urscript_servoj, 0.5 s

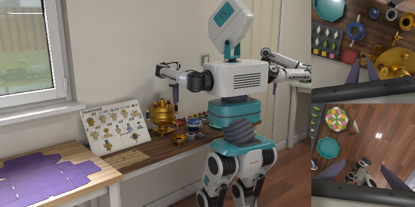R joints 137 100 -104 143 -67 115 -73, 221 -360 299, 0 0 -100, -85 -53 0, 128. L joints 96 15 -98 59 98 -87 85, 586 113 212, 0 0 -100, -66 75 0, 23. Torso joints 358. Base. Camera -1276 957 730, 91 -33 -25, -35 -93 -4
servoj([2.3949, 1.7493, -1.8176, 2.4920, -1.1773, 2.0081, -1.2782]) # right
rq_move(0) # right
servoj([1.6757, 0.2689, -1.7131, 1.0336, 1.7149, -1.5222, 1.4759]) # left
rq_move(209) # left
set_torso([0.358])
set_base([0.000, 0.000, 0.0000])

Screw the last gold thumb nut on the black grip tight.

servoj([2.3955, 1.7495, -1.8166, 2.4918, -1.1758, 2.0093, -1.2781]) # right
servoj([1.6547, 0.2713, -1.6696, 1.0312, 1.6811, -1.5445, 0.3807]) # left
rq_move(255) # left
set_base([0.000, 0.000, -0.0002])
